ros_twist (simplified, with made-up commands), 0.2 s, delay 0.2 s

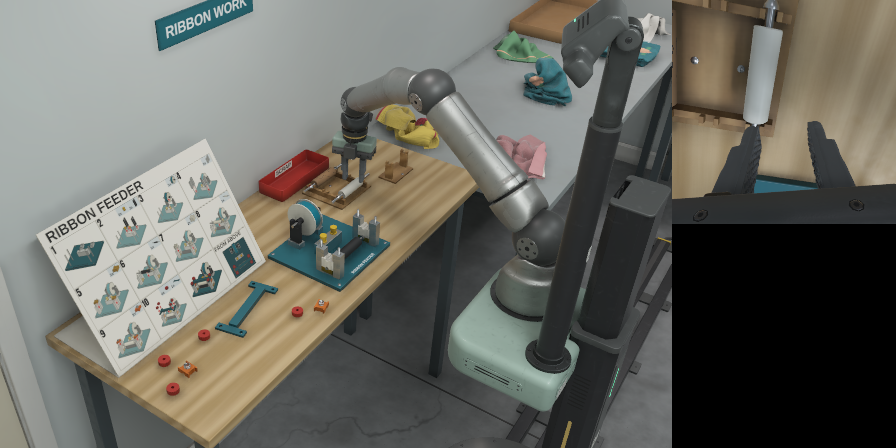R 637 -191 92, 0 0 -100, -96 -28 0, 36. Base. Camera -328 1265 1174, 47 -67 -58, -81 -58 1

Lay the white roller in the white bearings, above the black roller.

twist: {linear: {x: 0.019, y: -0.022, z: -0.029}, angular: {x: -0.01, y: 0.01, z: -0.22}}
gripper: {position: 0.036}
cmd_vel: {linear: {x: 0.000, y: 0.000}, angular: {z: 0.00}}
